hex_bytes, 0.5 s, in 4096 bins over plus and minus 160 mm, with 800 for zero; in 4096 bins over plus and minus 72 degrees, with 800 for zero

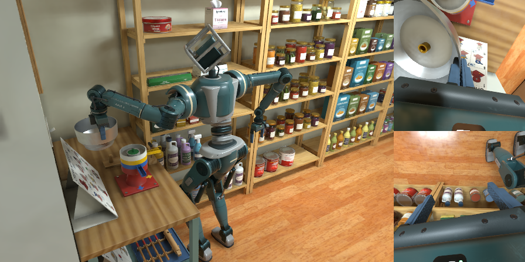R 433 994 1875, 0 100 0, -72 0 -69, 110. L -416 617 1176, -4 100 8, 48 9 -87, 2. Base. Camera 1751, 0 45 89, 100 0 0

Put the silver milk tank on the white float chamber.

800800800800800800000800800800800800800FF2828524801
